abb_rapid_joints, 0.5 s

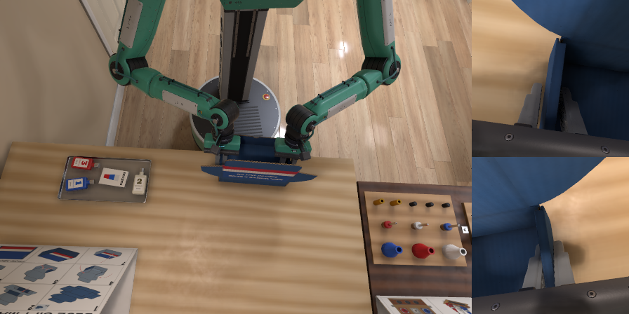R joints 21 30 -48 112 9 -88 62, 542 -167 894, 49 -8 -87, -19 -98 -2, 9. L joints 37 25 -64 102 20 -78 53, 577 54 891, 48 -11 -87, -21 -98 1, 22. Torso joints 780. Base. Camera 821 -217 1791, -32 11 -94, 13 99 7
T_ROB_R: MoveAbsJ [20.9,29.6,-47.9,112.2,9.4,-87.7,62.4], vmax, fine, tool0;
T_ROB_R: g_MoveTo 9.2;
T_ROB_L: MoveAbsJ [36.5,24.8,-64.4,102.5,20.2,-77.6,52.9], vmax, fine, tool0;
T_ROB_L: g_MoveTo 22.0;
Set_torso [780.3];
Set_base [0.0,0.0,0.0];

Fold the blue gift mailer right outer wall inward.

T_ROB_R: MoveAbsJ [20.9,29.6,-48.2,112.1,8.9,-87.6,62.4], vmax, fine, tool0;
T_ROB_R: g_MoveTo 4.1;
T_ROB_L: MoveAbsJ [36.4,25.1,-64.4,102.9,20.2,-77.7,53.0], vmax, fine, tool0;
Set_base [0.1,0.1,0.0];
